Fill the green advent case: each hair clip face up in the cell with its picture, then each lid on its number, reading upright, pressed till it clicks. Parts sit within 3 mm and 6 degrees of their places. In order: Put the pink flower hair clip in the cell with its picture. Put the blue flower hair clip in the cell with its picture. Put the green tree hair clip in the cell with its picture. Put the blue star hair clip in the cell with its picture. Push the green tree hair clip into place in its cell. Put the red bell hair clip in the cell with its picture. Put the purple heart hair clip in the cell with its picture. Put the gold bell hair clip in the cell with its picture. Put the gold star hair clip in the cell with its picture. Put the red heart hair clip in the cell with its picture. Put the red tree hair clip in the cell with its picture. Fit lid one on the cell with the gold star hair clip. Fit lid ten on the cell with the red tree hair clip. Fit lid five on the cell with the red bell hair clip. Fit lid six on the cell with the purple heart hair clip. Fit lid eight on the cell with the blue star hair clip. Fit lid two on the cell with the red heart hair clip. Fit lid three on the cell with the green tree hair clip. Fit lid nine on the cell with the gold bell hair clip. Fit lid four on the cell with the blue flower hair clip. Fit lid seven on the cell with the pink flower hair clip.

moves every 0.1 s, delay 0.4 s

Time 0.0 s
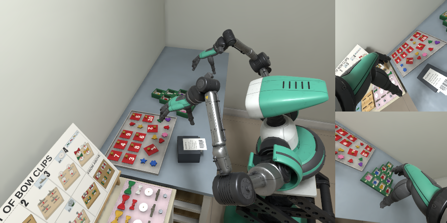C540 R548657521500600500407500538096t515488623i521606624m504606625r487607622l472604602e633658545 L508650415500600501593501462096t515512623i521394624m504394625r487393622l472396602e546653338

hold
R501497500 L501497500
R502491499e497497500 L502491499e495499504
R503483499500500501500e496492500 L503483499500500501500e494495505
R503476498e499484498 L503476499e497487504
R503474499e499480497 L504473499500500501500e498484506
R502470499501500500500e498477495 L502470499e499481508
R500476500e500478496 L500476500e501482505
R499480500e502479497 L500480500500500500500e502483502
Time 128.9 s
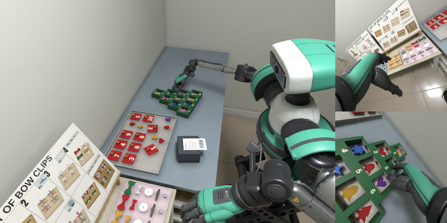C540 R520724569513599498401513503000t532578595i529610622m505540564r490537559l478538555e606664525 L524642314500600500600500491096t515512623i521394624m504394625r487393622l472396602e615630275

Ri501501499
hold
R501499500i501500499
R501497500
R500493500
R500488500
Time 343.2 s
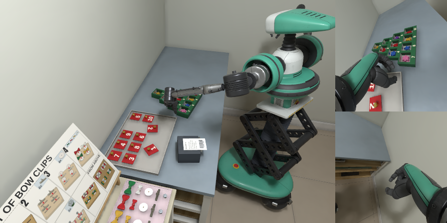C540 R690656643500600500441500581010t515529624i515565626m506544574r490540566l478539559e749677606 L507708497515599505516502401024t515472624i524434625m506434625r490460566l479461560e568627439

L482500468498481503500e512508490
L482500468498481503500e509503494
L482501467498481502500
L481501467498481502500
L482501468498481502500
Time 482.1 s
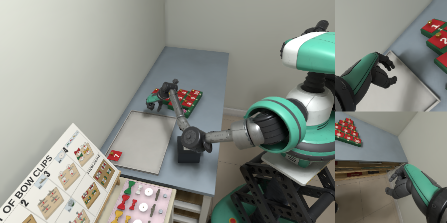C540 R664647537500600500443500582010t515529624i515565626m506544574r490540566l478539559e722667498 L477709499500600502589501454024t515473624i524434625m506434625r490460566l478460559e526674406

L466500456499491500500
L466500455500490499500
L466500455500490499500e494490480
L465500455499491500500
L465501455499491500500
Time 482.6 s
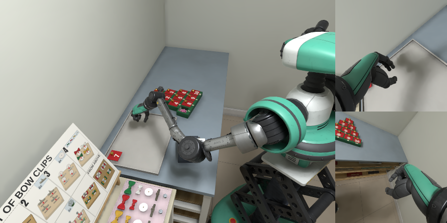C540 R664646537500600500443500582010t515529624i515565626m506544574r490540566l478539559e722667498 L459709475500600501595501469024t515473624i524434625m506434625r490460566l478460559e522673392

L466502456499490500500
L467504457500490500500
L469507460500491500500
L475512467499493500500
L482515477499494500500
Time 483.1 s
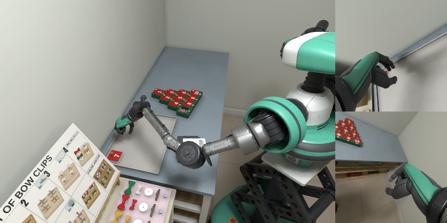C540 R664646537500600500443500582010t515529624i515565626m506544574r490540566l478539559e722667498 L441709452501600501599500486024t515473624i524434625m506434625r490460566l478460559e520669382

L491515488
L497511496500498501500
L500506499
hold
hold
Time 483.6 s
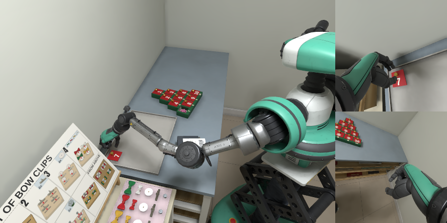C540 R664646537500600500443500582010t515529624i515565626m506544574r490540566l478539559e722667498 L427714433502600500600498500024t515473624i524434625m506434625r490460566l478460559e519667381

hold
L500505500
L500511500
L501515499500501500500
L501514499
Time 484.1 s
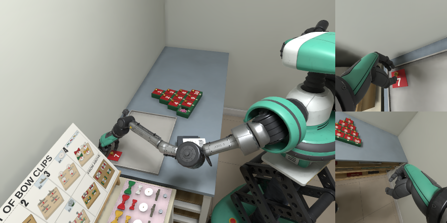C540 R664646537500600500443500582010t515529624i515565626m506544574r490540566l478539559e722667498 L426717432501600500600499502024t515473624i524434625m506434625r490460566l478460559e519667382

L500510500
L500506500
L500503500
hold
hold
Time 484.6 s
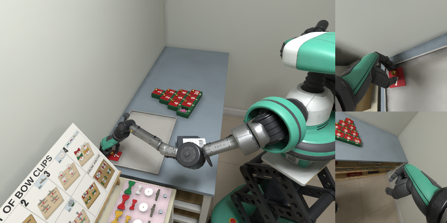C540 R664646537500600500443500582010t515529624i515565626m506544574r490540566l478539559e722667498 L426723432501600500600499501024t515473624i524434625m506434625r490460566l478460559e520669382

Lt500498500i500502500m500503500
Lt500495500i500504500m500505500
Li500504500m500505500
Lt500496500i500504500m500505500
Lt500496500i500504500m500505500
Lt500496500i500504500
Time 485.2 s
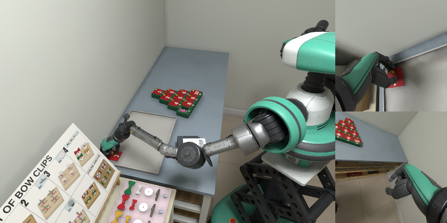C540 R664646537500600500443500582010t515529624i515565626m506544574r490540566l478539559e722667498 L426724432501600500600499501022t515472624i524435625m506435625r490460566l478460559e520670383

Lt500499499i500501500m500501499
Lt501495498i500501499m500503498r500500498l501500499
Lr500500497l501500497
Lt500494499i499502500
Lt500494499i499503500m500504499r500500497
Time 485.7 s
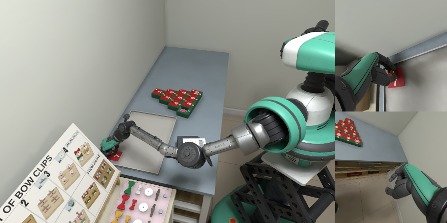C540 R664646537500600500443500582010t515529624i515565626m506544574r490540566l478539559e722667498 L426724432501600500600499501011t515467625i524441625m506441626r490460566l478460559e520669383

Li499503499r500500497l500500498
Lt500493498m500505498l500500498
Li500503499r500500497l500500498
L500498500l500499498
L500494499
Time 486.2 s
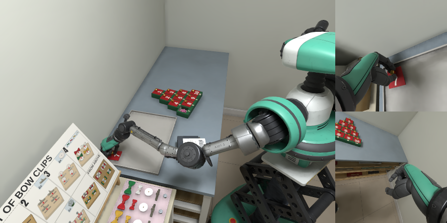C540 R664646537500600500443500582010t515529624i515565626m506544574r490540566l478539559e722667498 L426724432501600500600499501009t516465624i523441625m506441625r490460562l479460556e520669383

L500487499t499493498r499499498l500499498
L500481500500500499500
L501474502
L505470505500501500500r500499499l500499499
L516472514500502500500e498494490
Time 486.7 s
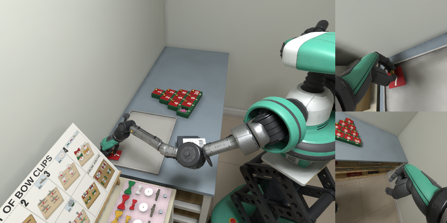C540 R664646537500600500443500582010t515529624i515565626m506544574r490540566l478539559e722667498 L426722432501600500600499501009t516465624i524442625m507442625r490459558l479459553e520669382

L528477525500503500500e500497492
L536484533500503500500t500491497i499503499m499505498r500499499e502502497
L539490537500503500500t500490497i499504499m499506498e503506502
L541496539500504499500
L541498539500504499500l500500499
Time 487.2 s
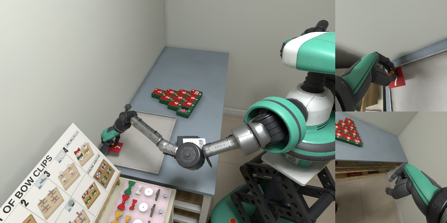C540 R664646537500600500443500582010t515529624i515565626m506544574r490540566l478539559e722667498 L430710436501600500600499500009t515465624i524442625m507442625r490458557l478458552e519666379

L541499539500503499500
L541500538500503500500
L541499538500504500500
L541500538500504500500
L541500539500503500500t499492498
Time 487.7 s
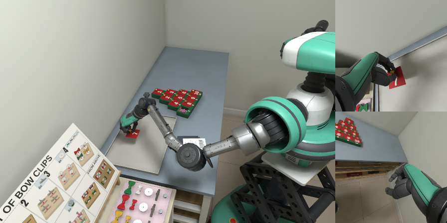C540 R664646537500600500443500582010t515529624i515565626m506544574r490540566l478539559e722667498 L451706455500600500600500494008t515465624i523442625m506442626r490457556l478458551e520669381

L541500539500503500500t499494498i500502499m500505498e506506526
L540499538500504499500e506504527
L540499537500504499500t500492498i500503499e508504528
L541500538500504500500t499493498i499502499m500504498e510505530
L540499538500503500500
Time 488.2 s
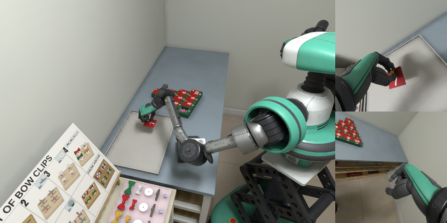C540 R664646537500600500443500582010t515529624i515565626m506544574r490540566l478539559e722667498 L472706476500600500599500488008t515465624i523442625m506442626r490457556l478458551e524675391

L540500538500503500500l501500501
L540500538500503500500
L541501538500504500500
L540503537500504500500
L538506536501503500500
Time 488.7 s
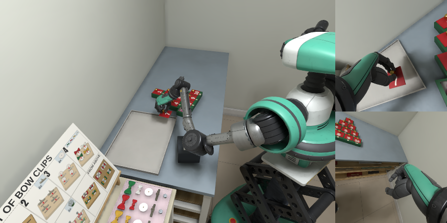C540 R664647537500600500443500582010t515529624i515565626m506544574r490540566l478539559e722667498 L493706495500600500598500482009t515465624i523442625m506441626r490457556l478458551e528677406

L535510533501503501500e518497527
L525517523
L513521512500501500500
L505519504t500492497i500503499m500506497
L501513501t500494498i500502499m500505498
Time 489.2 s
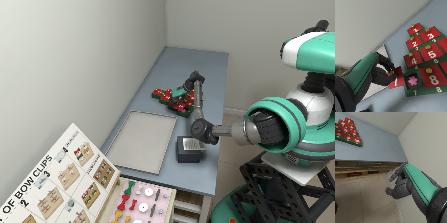C540 R664646537500600500443500582010t515529624i515565626m506544574r490540566l478539559e722667498 L514708515500600500597500476009t515465624i523442625m506441626r490457556l478458551e538678423

L500506500
hold
hold
hold
hold
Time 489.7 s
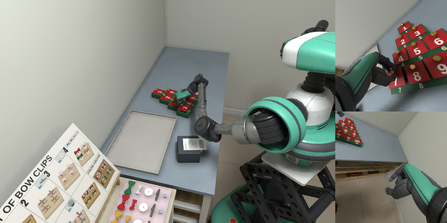C540 R664646537500600500443500582010t515529624i515565626m506544574r490540566l478539559e722667498 L519716520500600500597500474008t515465624i524442624m506442625r490457556l478458551e543678428

L500500499
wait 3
L500501500499501500500t499495499i500501500m500504498r500500501
L500503500498501501500t499496499l500501501
L501504501498501501500t499497499m500503499r500501502
L501504501498501500500i499500500r500501502l500501502
L500503501498501500500r500501502l501501502
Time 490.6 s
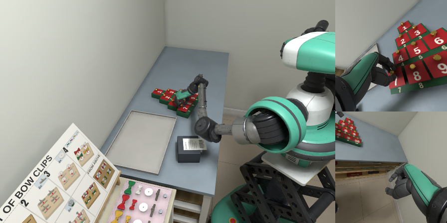C540 R664646537500600500443500582010t515529624i515565626m506544574r490540566l478539559e722667498 L519717520500600500597500474009t515465624i524442624m506442625r490457556l478458551e543679428

L500502500r500500502
L500502500
hold
L500501499
hold
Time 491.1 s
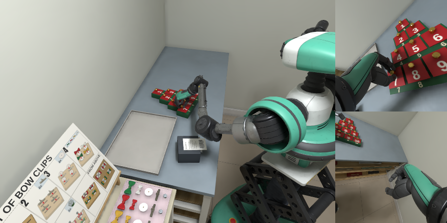C540 R664646537500600500443500582010t515529624i515565626m506544574r490540566l478539559e722667498 L519719520499600496596500472010t515466624i523441625m506441626r490459559l479460554e544678429

L500501499
L500502499
L500505499
L500509498
L501513497499500499500
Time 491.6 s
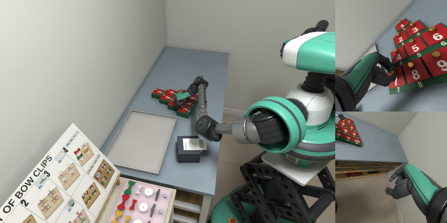C540 R664646537500600500443500582010t515529624i515565626m506544574r490540566l478539559e722667498 L519719520499600496596500472010t515466624i523441625m506441626r490458560l479460554e544678429

L501516496498500499500
L501517496t501497500l500500501
hold
hold
L500515496
